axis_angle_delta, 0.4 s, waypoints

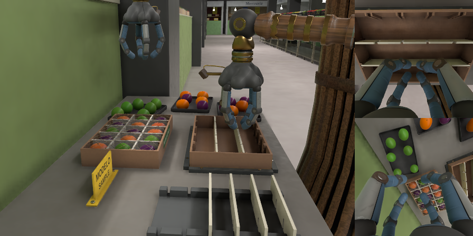R 666 -248 1079, 0 0 -100, 0 100 0, 56, tips 0 -38 179, 38 0 179, 0 38 179, -38 0 179. L 448 110 903, 0 1 -100, 39 -92 0, 25, tips 0 22 179, 23 0 179, 0 -23 179, -22 0 179. Camera 891 965 1195, -27 -92 -28, -96 28 0

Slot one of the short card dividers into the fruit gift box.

right position: 0.0 0.0 0.0; rotation: -0.63 -0.77 -0.04 0.1; thumb: 0.0 0.0 0.0; index: 0.0 0.0 0.0; middle: 0.0 0.0 0.0; ring: 0.0 0.0 0.0
left position: 8.0 13.6 2.1; rotation: 0.52 0.81 0.28 0.1; gripper: 2.6; thumb: 0.0 0.1 0.0; index: 0.1 0.0 0.0; middle: 0.0 0.0 -0.1; ring: -0.1 0.0 -0.1
